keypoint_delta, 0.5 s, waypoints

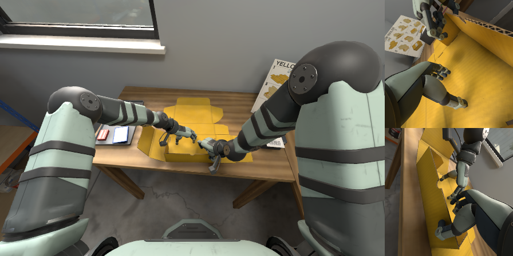R 59 566 306, -4 100 6, -60 -8 79, 30, tips 14 10 91, 13 68 91, 5 37 62, -8 34 55. L -33 609 393, 1 100 2, -99 1 -15, 72, tips 13 4 104, 18 -79 106, 3 -81 105, -11 -81 102. Base. Head 0 52. Camera 622, 0 78 62, 100 0 0

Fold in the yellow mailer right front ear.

R503489487502499501499499499t498500499i500500500m499500500r500499500 L498514500513498500483500495t499496501i500500501m500501501r500500500 B500500500
